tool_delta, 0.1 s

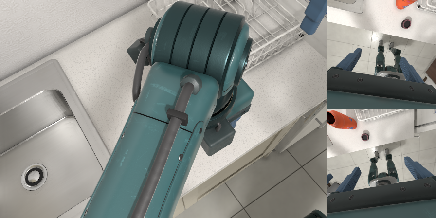R 221 321 303, 0 100 0, 85 0 53, 110. L 11 386 131, 0 100 0, 86 0 51, 96. Camera 1661, -9 90 43, 100 10 0

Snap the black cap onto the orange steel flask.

R500500500 L517525541500500504494
